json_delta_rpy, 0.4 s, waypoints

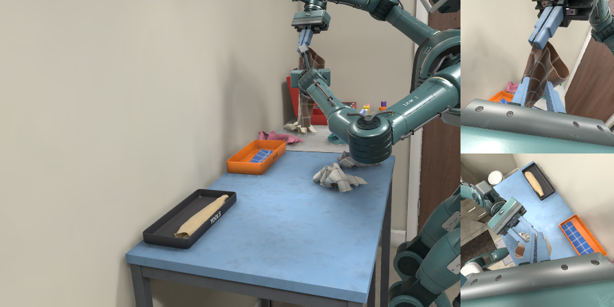R 484 12 414, 18 52 -84, 94 -34 -1, 2. L 462 35 337, 29 -96 0, -96 -29 -2, 32. Base. Camera 125 1398 499, 40 -87 -28, -92 -40 -7

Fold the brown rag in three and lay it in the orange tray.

{"right": {"rotation": {"roll": 0.0, "pitch": 0.0, "yaw": 0.1}, "grip": 0.00}, "left": {"position": {"x": 10.3, "y": -14.4, "z": 0.3}}, "base": {"forward": 0.0, "left": 0.2, "turn_left": 0.0}}
